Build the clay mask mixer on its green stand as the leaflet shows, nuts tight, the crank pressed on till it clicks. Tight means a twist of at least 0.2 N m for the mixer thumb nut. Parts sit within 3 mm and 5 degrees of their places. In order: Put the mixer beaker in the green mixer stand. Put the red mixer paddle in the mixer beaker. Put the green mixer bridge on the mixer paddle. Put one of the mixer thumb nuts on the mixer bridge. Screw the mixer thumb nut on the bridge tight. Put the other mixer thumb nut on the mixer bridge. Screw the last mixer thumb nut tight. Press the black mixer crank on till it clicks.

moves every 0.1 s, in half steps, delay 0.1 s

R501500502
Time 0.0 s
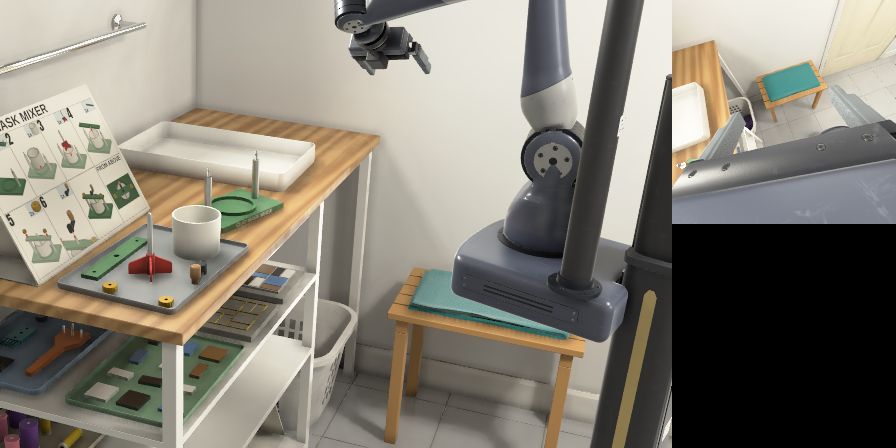C522 R544605710546560565587482455110e589532648

R490504500500494500500
R472512495501486502500
R446524486502474503500
R419536476502462503500
R402544462501454504500
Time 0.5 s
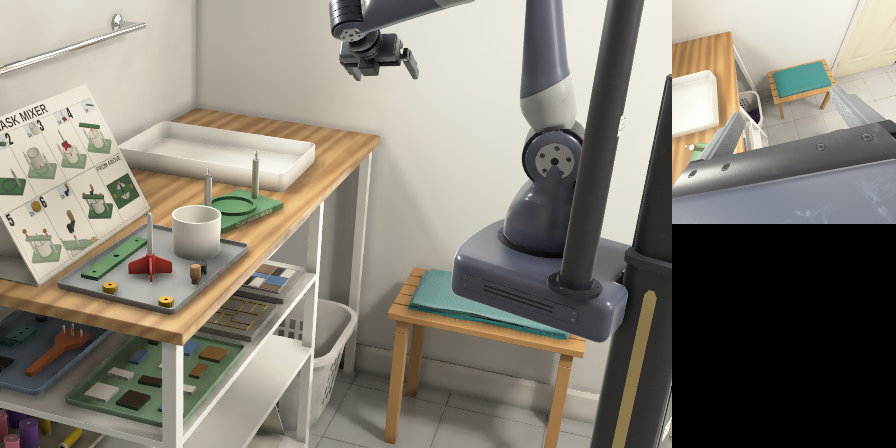C522 R532610707533559574594484471110e585533647

R394550450499448506500
R396552439499446506500
R399554427498446504500
R407552417495446503500
R415552411493448505500
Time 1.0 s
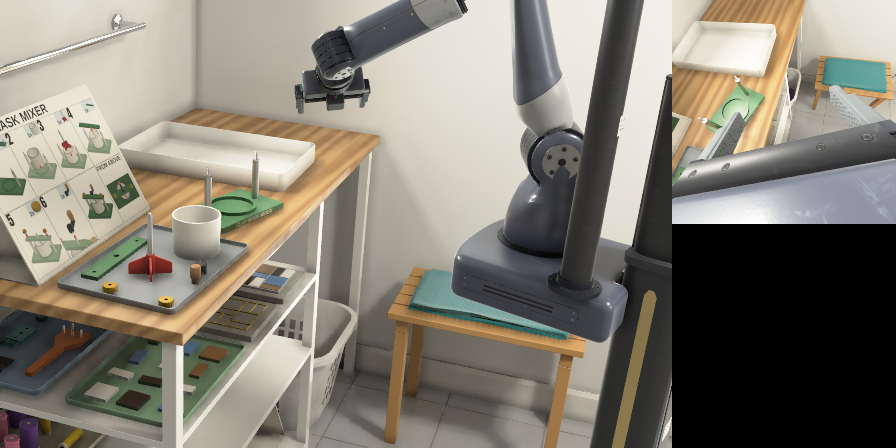C522 R505624689493561579597487519110e576536642

R424554402492448503500
R432552396493448500500
R443552391492450499500
R452552387490452500500
R463554382489452498500
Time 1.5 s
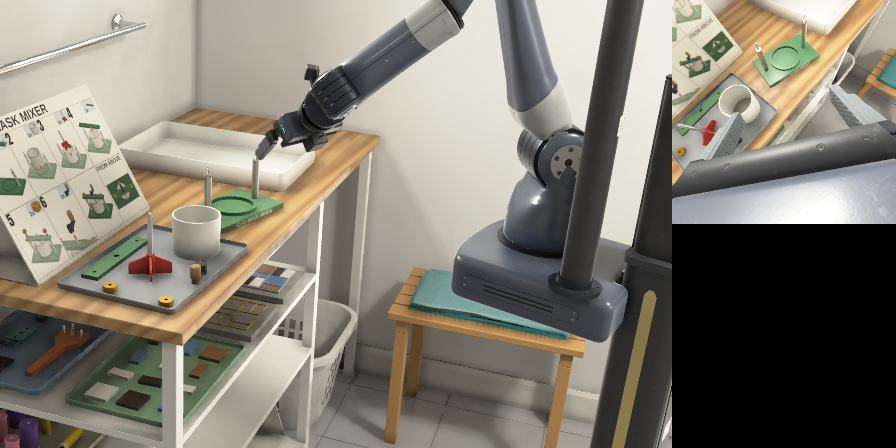C522 R487639660459566563578490561110e570539634

R473552379489452495500
R484554377489454495500
R492552374489454495500
R503552376488454494500
R513552376487454492500
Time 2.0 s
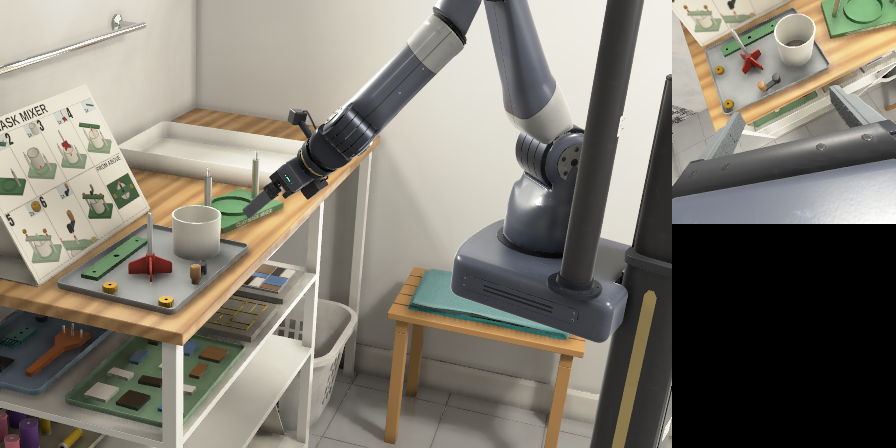C522 R483653627441573535545494589110e566543624

R523550383489458491500
R528544394489462491500
R527536417490470493500
R521524443494480495500
R515512470495488496500
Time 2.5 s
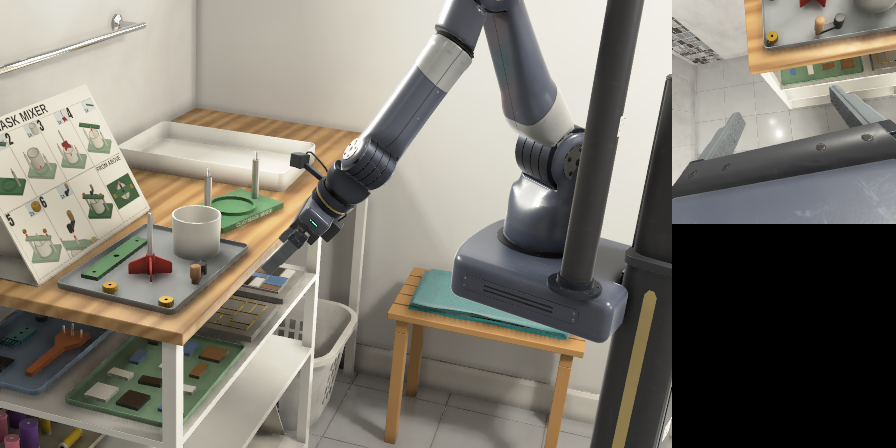C522 R489664602440579511516499599110e564546617

R506504488
hold
R501500502500500500500
R501498502
B503499499
B512496497
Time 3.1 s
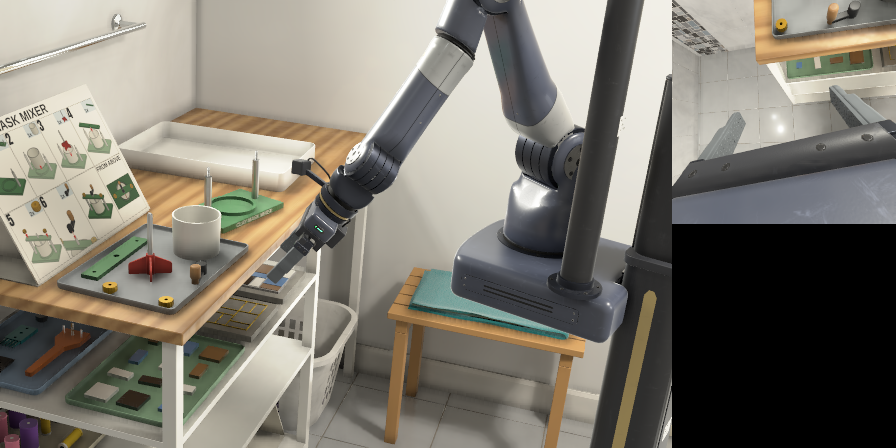C522 R490665600440580508514500599110e564546617

B523493495
B534489492
B543486489
B552484487
B557482486
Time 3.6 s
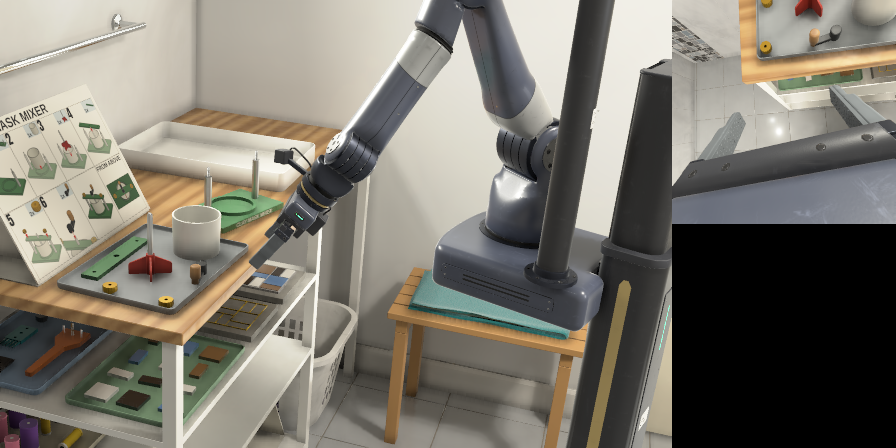C522 R478664618441580510517500599110e551546635

B560481485
B561480485
B561480485
B557482486
B551484488
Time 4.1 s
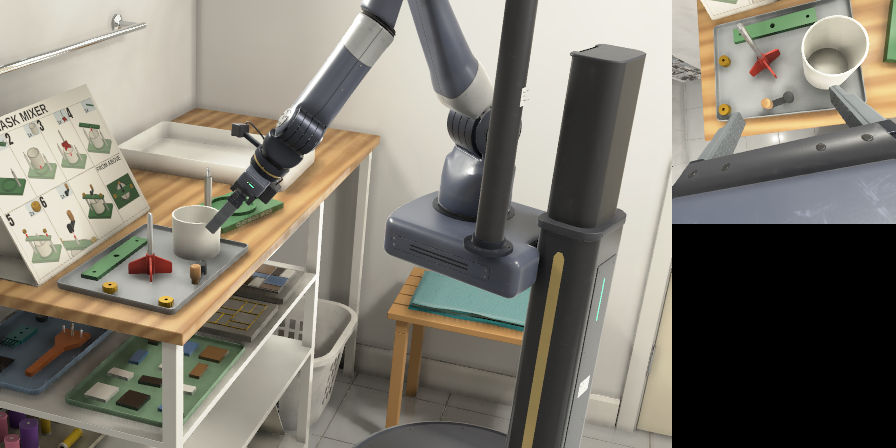C522 R457665654441580513522500597110e531546667

B543486489
B534489491
B524493494
B512496497
hold
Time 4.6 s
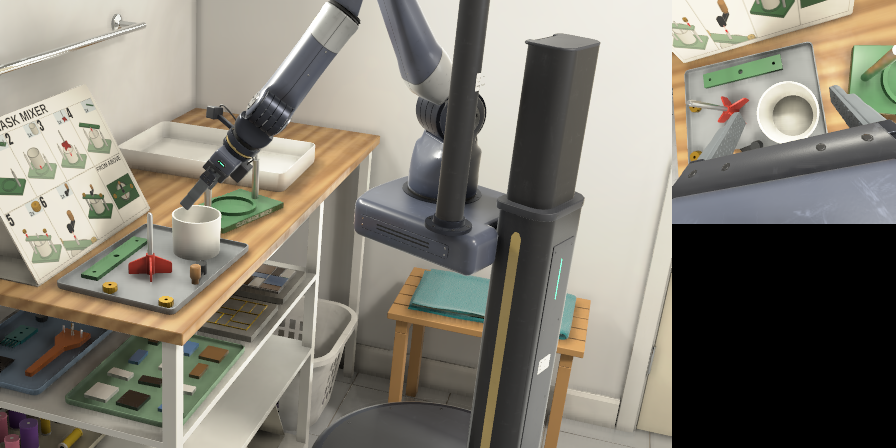C522 R446665675442580515525500597110e522546683

hold
hold
hold
hold
hold
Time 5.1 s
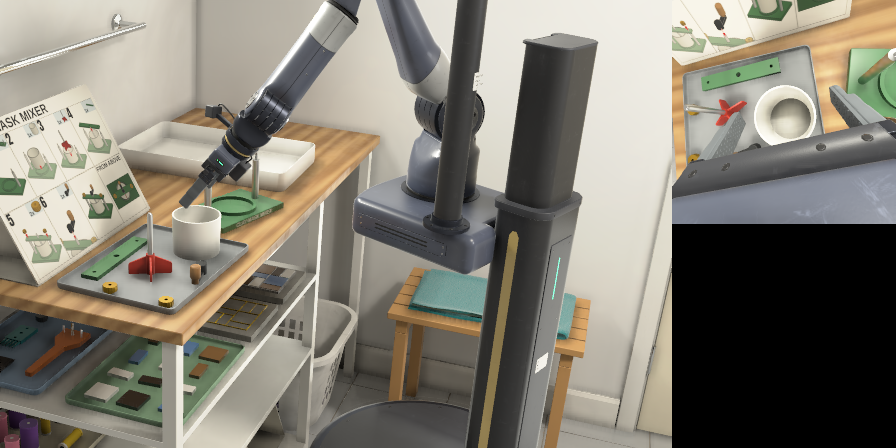C522 R446665675442580515526500597110e522546683

R502512496
R500524490
R499530488
R500532493
R500532497
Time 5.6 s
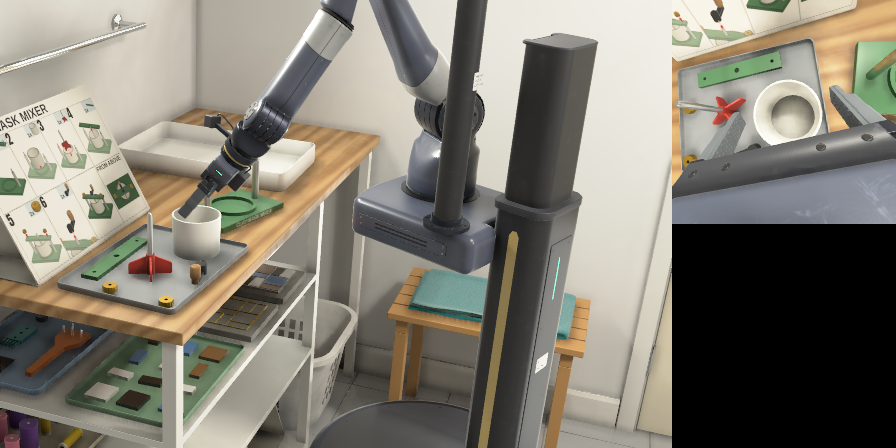C522 R446671673442580515526500597110e517550680

R502530499
R503526500
R503522500
hold
R501502502
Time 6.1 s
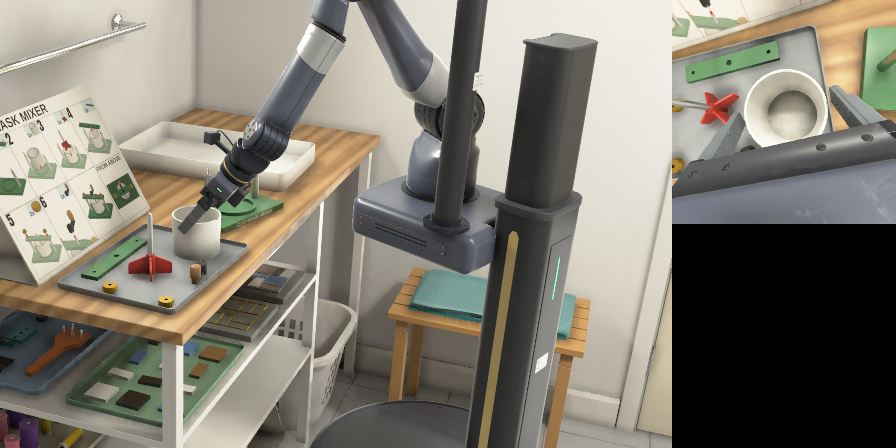C522 R446678673442580515526500597110e513554678

hold
R501500502500500500475
hold
hold
hold
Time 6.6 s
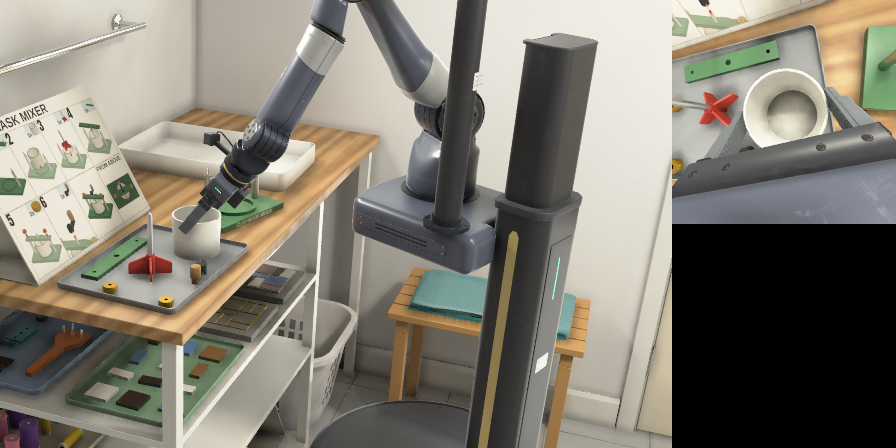C522 R446678673442580515526500597095e513554678

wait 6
R503496500
hold
R502498503
hold
hold
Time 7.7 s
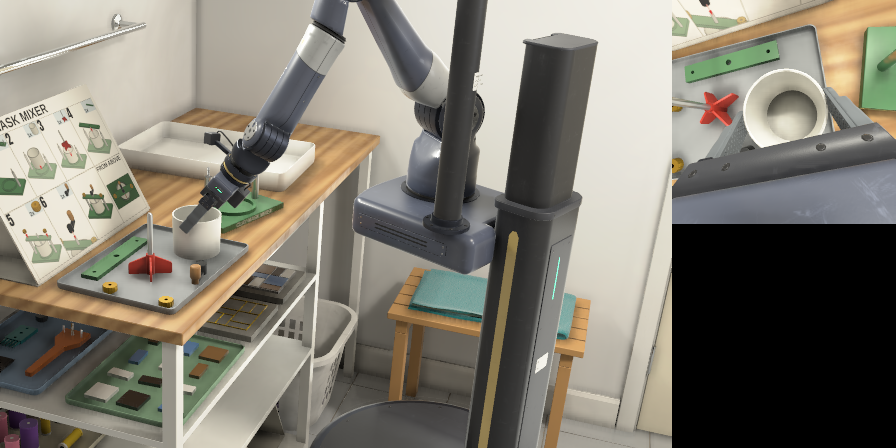C522 R446677673442580515526500597095e513554678

R504482502
R509468509
R528462532500504497500
R546466555503506493500
R560472571504508492500
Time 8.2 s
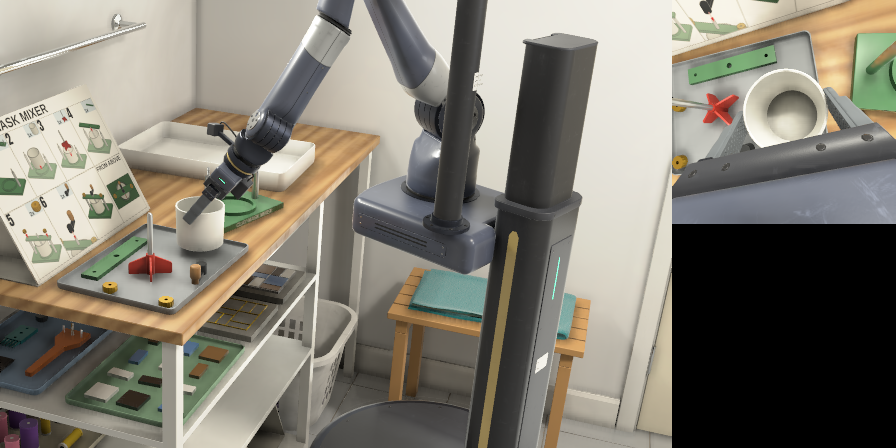C522 R450671677443581516527499596095e520547683

R566480576503510490500
R567486578501512492500
R568488582503512493500
R562492584501514494500
R552492588501516494500
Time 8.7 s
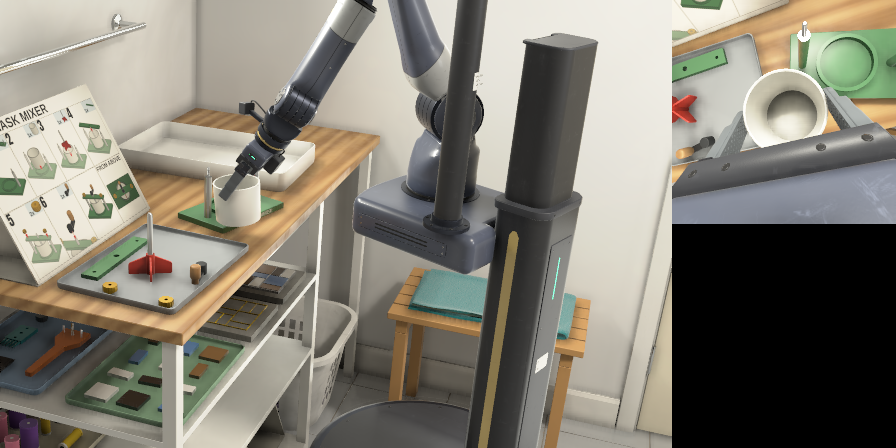C522 R467667698451584523536495593095e530539694

R530490594500520500500
R504488595501522504500
R471490591500520507500
R448494583500518510500
R442502570501514512500
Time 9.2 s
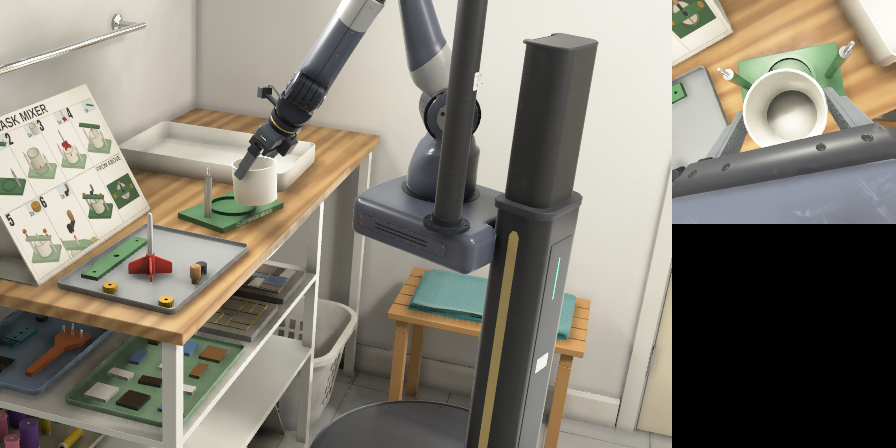C522 R468664723454583531552497585095e529539704

R446508555501510512500
R464518533
R485524513501502504500
R497516502
R500504500
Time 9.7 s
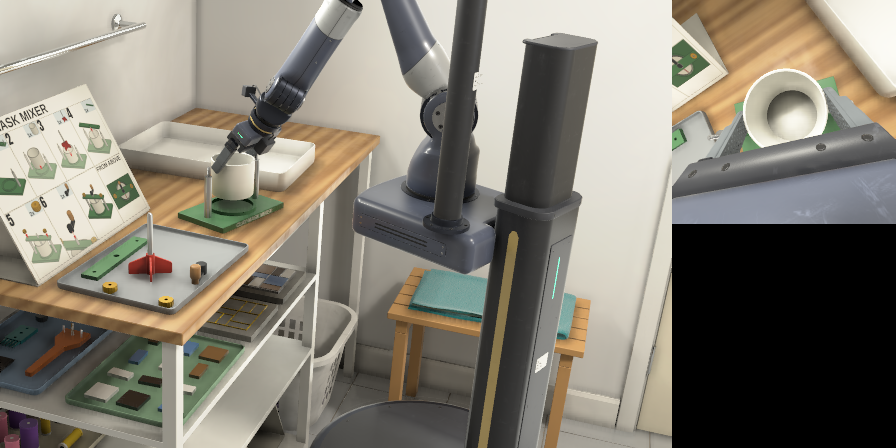C522 R458669733451580534558500582095e520544708

hold
hold
R502498499
R502500496
R503502493
R504504492
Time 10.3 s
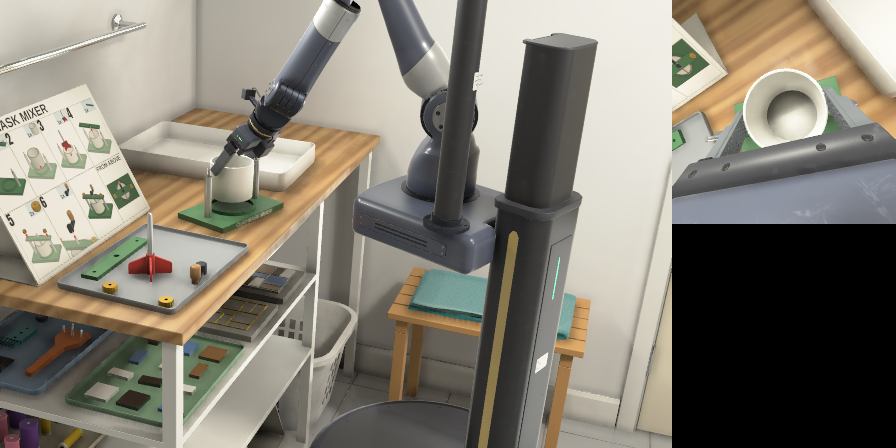C522 R458669732451580534558501582095e520545708

R504504492
R504504492
R504504492
R504506492
R503506493
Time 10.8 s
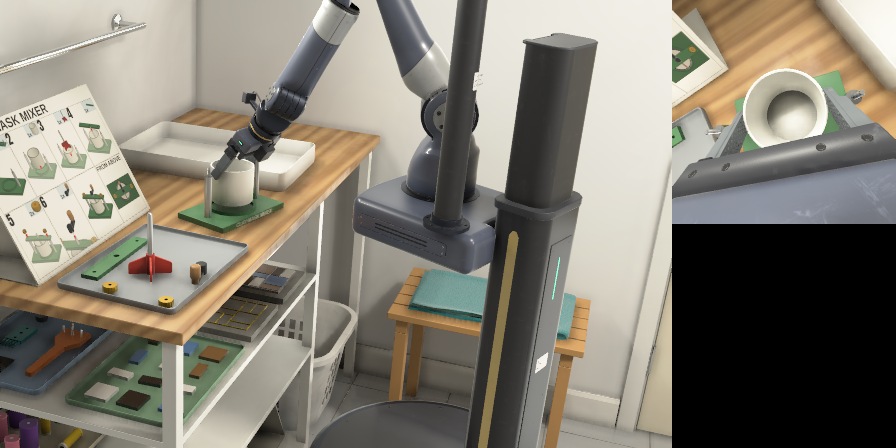C522 R458671730451580534558500582095e519545707

R502506496
R502506499
R503508500
R503508500
R503508500
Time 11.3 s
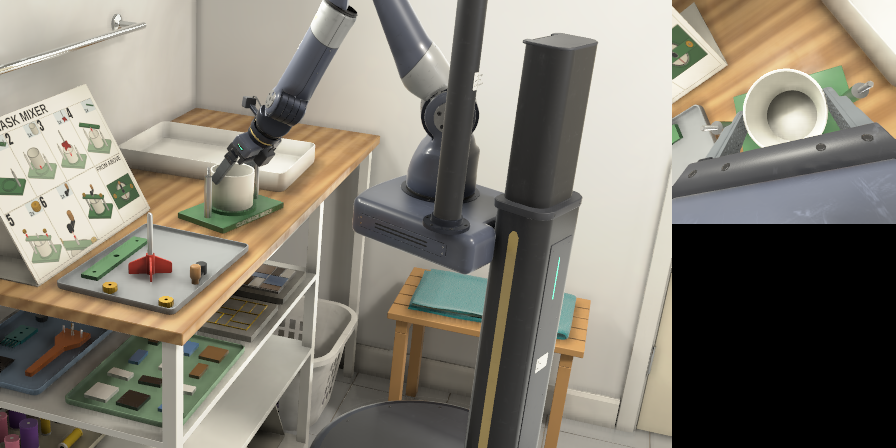C522 R458673729451580534557500582095e516547706

R503508500
R501510502
R503498500
hold
hold
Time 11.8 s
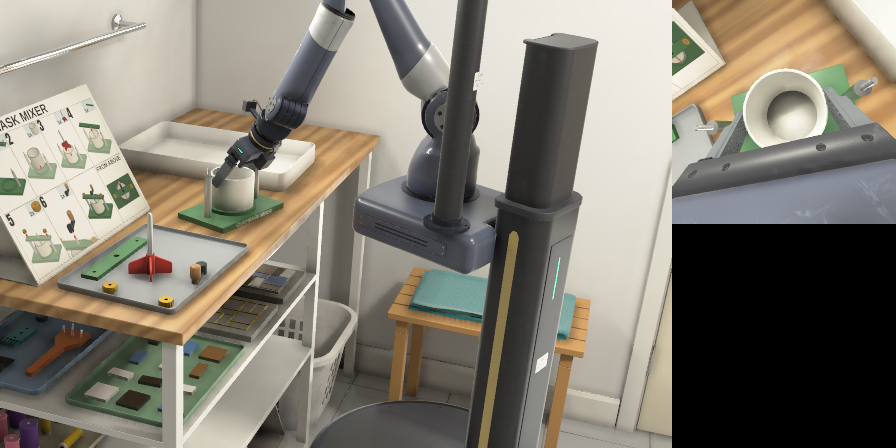C522 R459675729451580534558500582095e516548706

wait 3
R501500502
R501502502
hold
hold
R502498499
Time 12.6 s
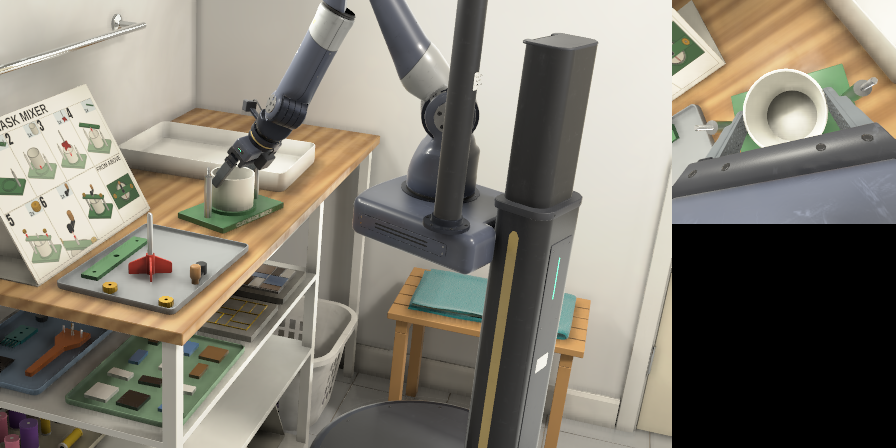C522 R459675729451580535558500582095e515548706

R500494497
R502494499500500500500
R503496500
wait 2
R503500500
R503504500
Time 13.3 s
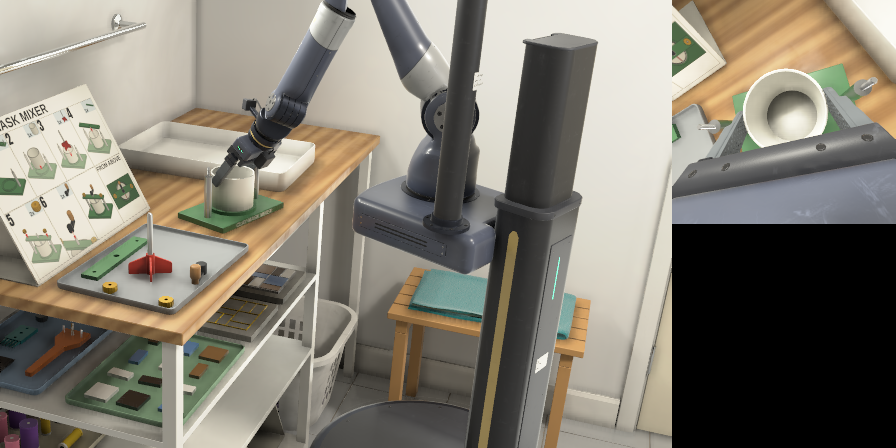C522 R459674729451580534558500582095e516547706

R500508500
R500508500
R501508502
R503508500
R501498502
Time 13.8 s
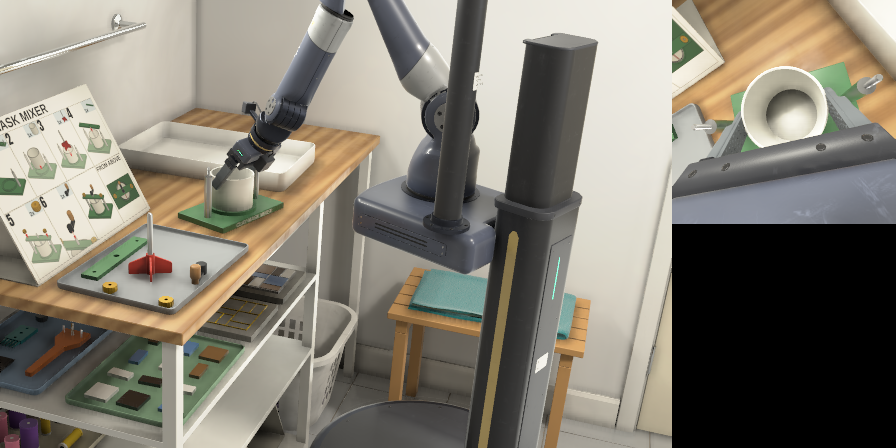C522 R459676728451580534558500582093e514549706

hold
hold
hold
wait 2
R503500500500500500517
hold
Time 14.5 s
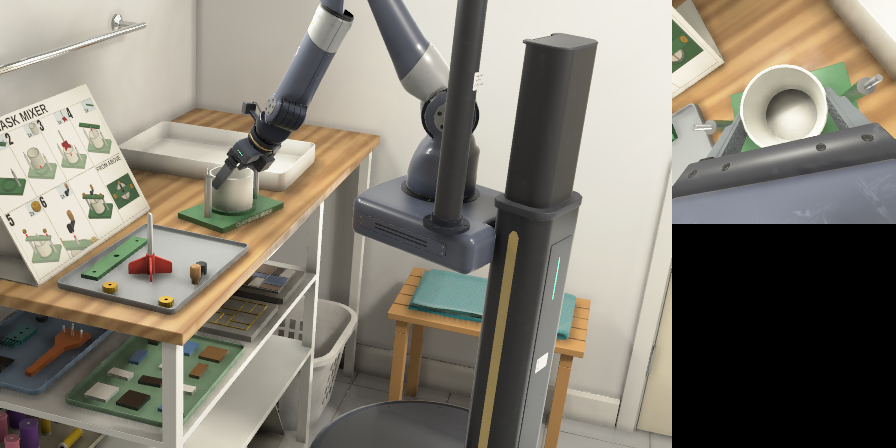C522 R459676729451580534558500582095e515548706

hold
hold
hold
hold
R501482502
R500462500
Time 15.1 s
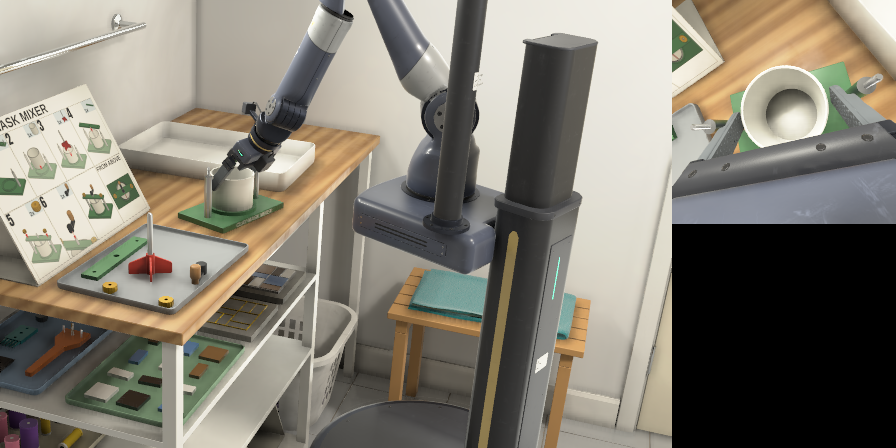C522 R458675729451580535558500582110e516548706

R502438499
R498420497501496502500
R480412485501490504500
R460418474502482506460
R444432459503474508460
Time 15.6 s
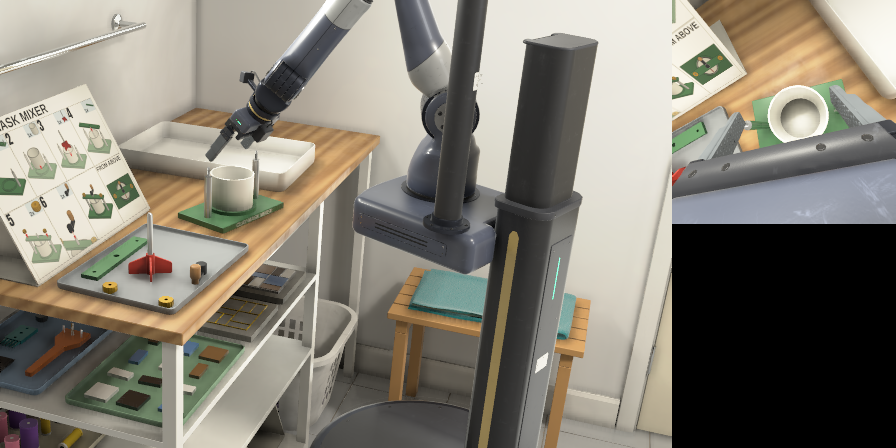C522 R454655725446578531551501586105e532538704

R432446445503466510460
R428464436501462512460
R428476426501460512460
R435486419501458509468
R442494411501456509500
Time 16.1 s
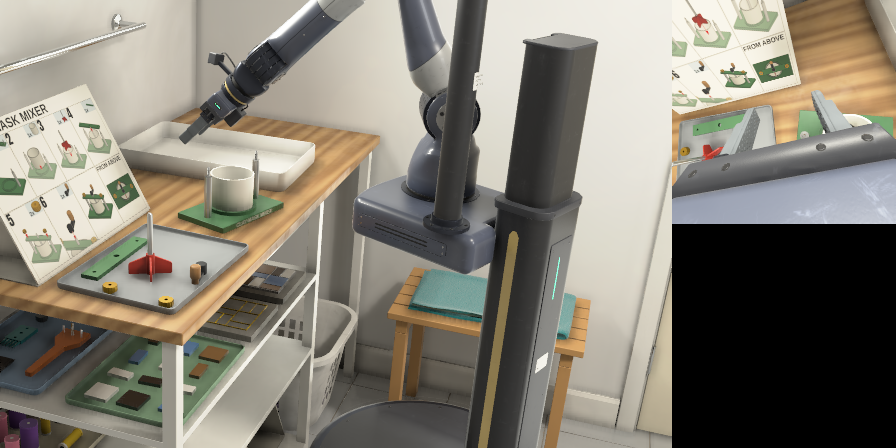C522 R435646707431572511519503598060e530539701

R450498413500456507500
R458500412500458507500
R467502408501456504500
R474508401501454502500
R482512398502452499500
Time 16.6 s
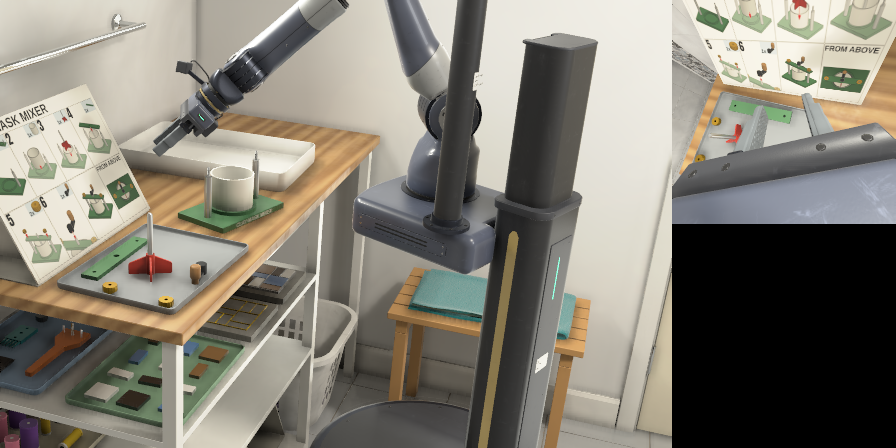C522 R424647681429568482477502597046e522543697

R491516396502452499500
R501522397502450496500
R509526398505448494500
R518530404507450493500
R524532417507454493500
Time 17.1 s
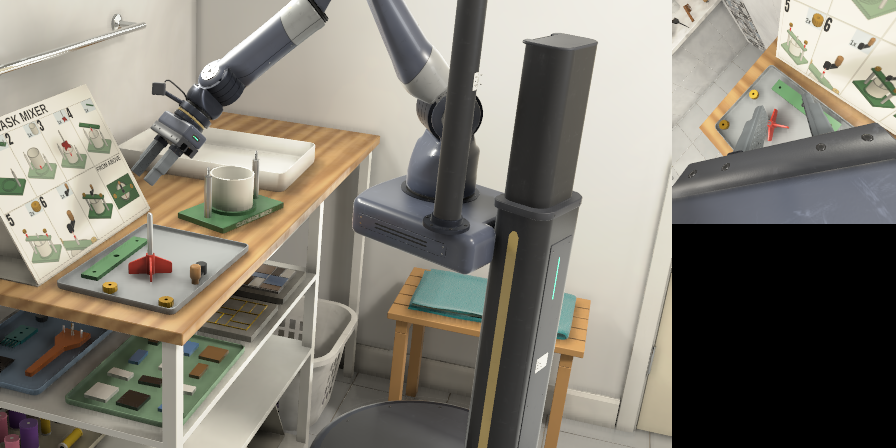C522 R424653653447573456436500577046e514550691

R524528437507464493500
R518520460505476494500
R512510482502486496500
R507502495
hold
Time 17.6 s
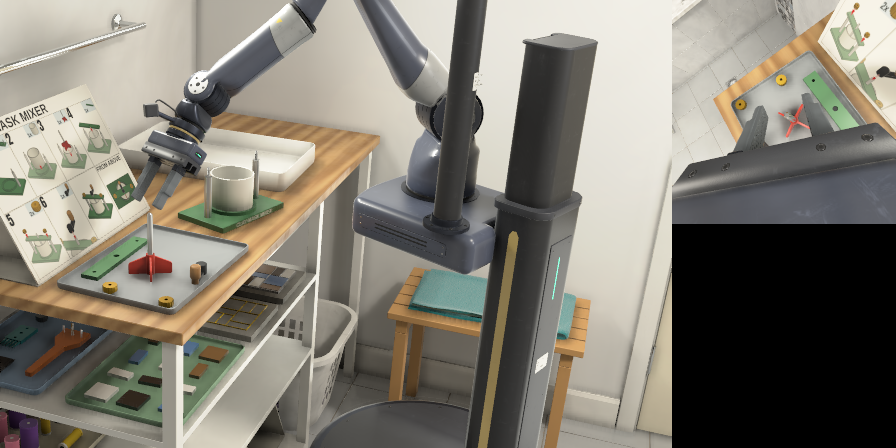C522 R428658643460577450422500562046e510553687

hold
R503510500500500500484
R503522500
R502528499
R502526499
R503526500
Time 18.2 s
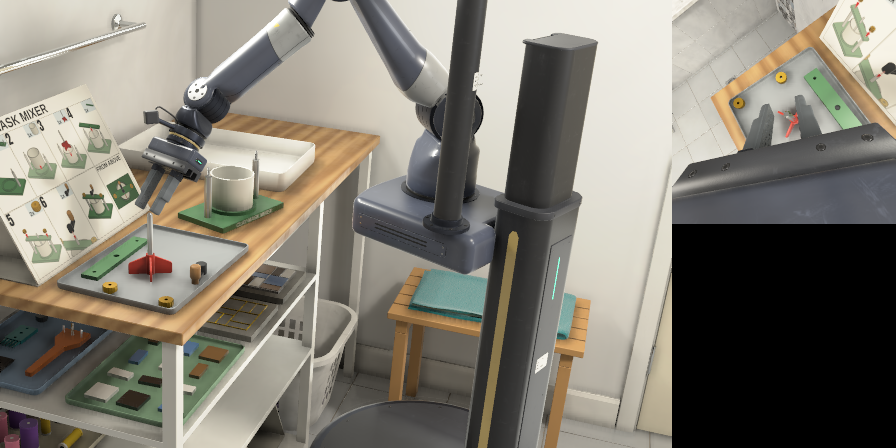C522 R428663643461577449422500562030e507556687

R503526500
R503524500
R501520502
R501512502
R501502502
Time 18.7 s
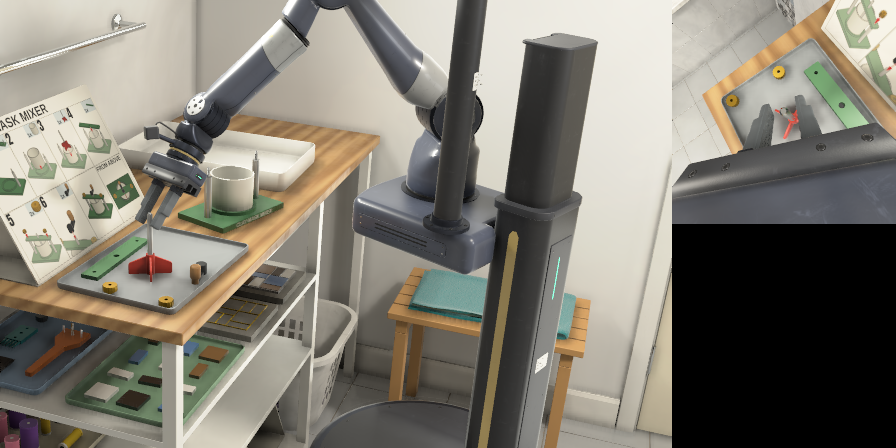C522 R428670643461577450422500562030e504559686

R503498500
R503498500500500500470
hold
hold
hold
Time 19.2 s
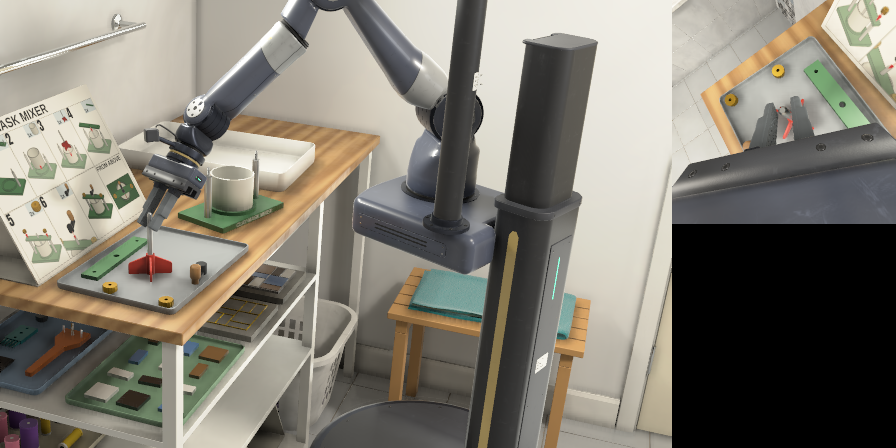C522 R428670643461577450422500562011e504559686

hold
hold
hold
hold
R506484508500502500500
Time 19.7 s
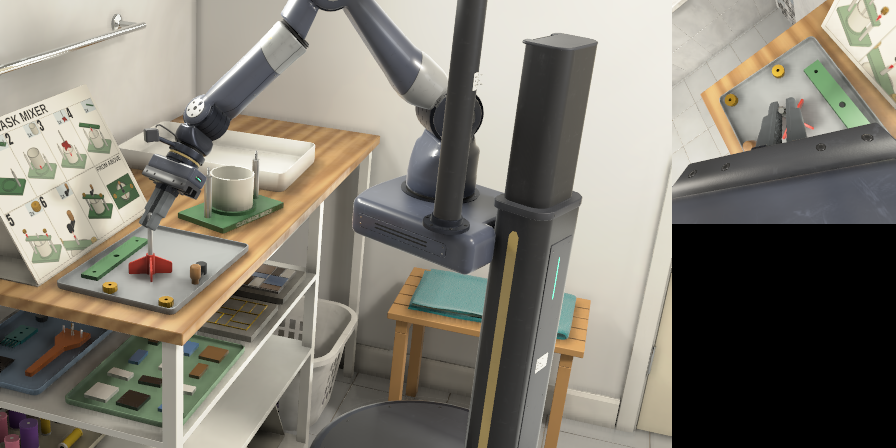C522 R428670643461577450422500562009e504559686

R513470518500504500500
R528462539500508497500
R541462562501512494500
R551462576501516492500
R557466580501516492500
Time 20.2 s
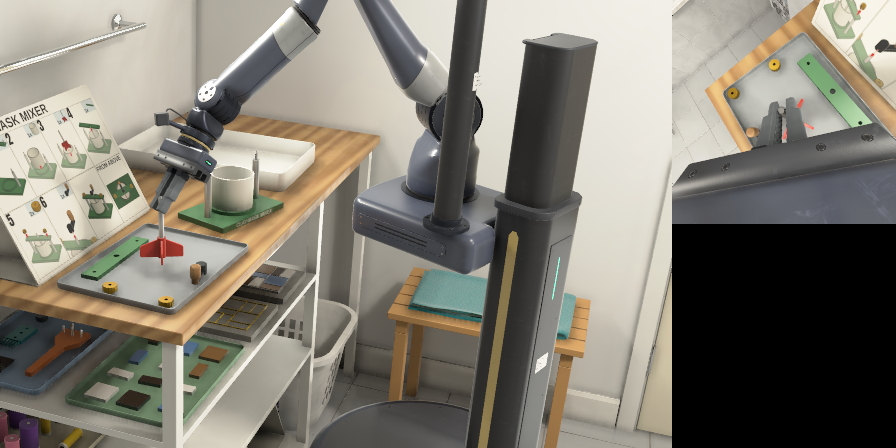C522 R435662653459578453426502568009e514549692

R558470582501518492500
R559472583501520492500
R560472585503522493500
R559472583501522494500
R556472586501526494500
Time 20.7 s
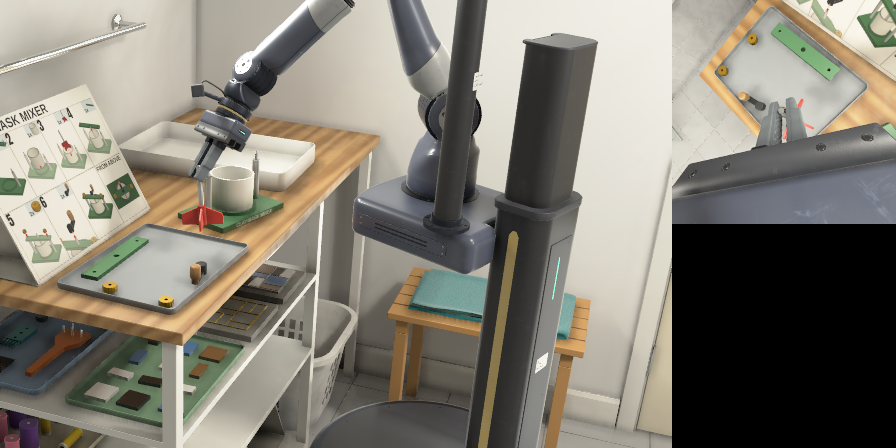C522 R450653675456581462441506580009e530539701

R552472588502528496500
R545468591502528499500
R534466593501530502500
R522462597502532506500
R510458601503532508500
